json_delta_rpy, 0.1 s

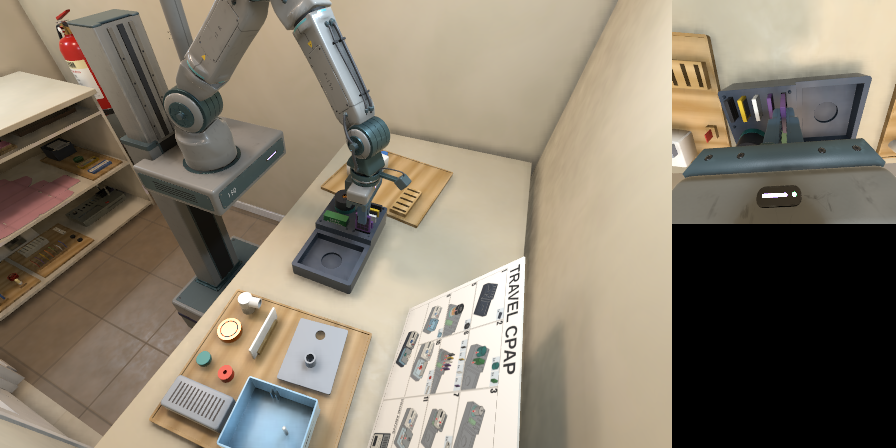R 546 -19 111, -1 1 -100, 1 -100 -1, 6. Base. Camera 749 -572 679, -32 63 -71, 90 43 -2

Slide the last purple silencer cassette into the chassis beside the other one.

{"arm": {"position": {"x": -0.1, "y": 0.2, "z": -4.3}}}
